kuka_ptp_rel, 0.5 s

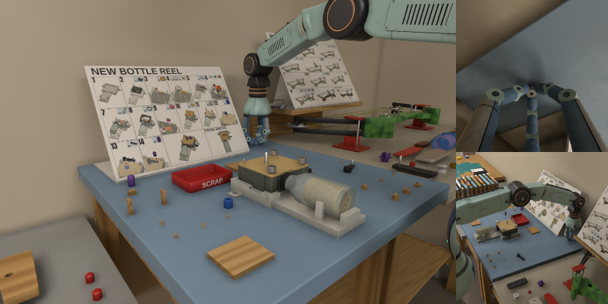R joints 4 69 39 1 68 -126, 697 -54 18, 1 0 -100, -53 85 0, 13, tips 0 -15 147, 12 7 147, -13 8 147. Torso joints 319. Base. Camera -22 610 243, 77 -58 -26, -60 -80 -1

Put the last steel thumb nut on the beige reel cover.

PTP_REL {A1 -1.24, A2 -19.81, A3 33.17, A4 -0.28, A5 -13.34, A6 -1.76}
GRIP(0.2)
